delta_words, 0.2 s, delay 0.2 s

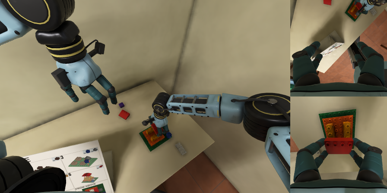R 70 604 302, 0 100 0, -44 0 90, 58, tips 19 -36 131, 19 38 131, -19 38 131, -19 -37 131. L -143 254 213, 0 100 0, 92 0 -40, 89, tips 19 53 131, 19 -52 131, -19 -52 131, -19 52 131. Base. Head 14 49. Camera 708, 0 75 66, 100 0 0

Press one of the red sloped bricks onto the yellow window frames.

R left 1 down 5 away 3 ccw 6 close 15t500513498i500479496m500479496r500521496 L right 0t500500500i500499500m500499500r500501500 B500500500
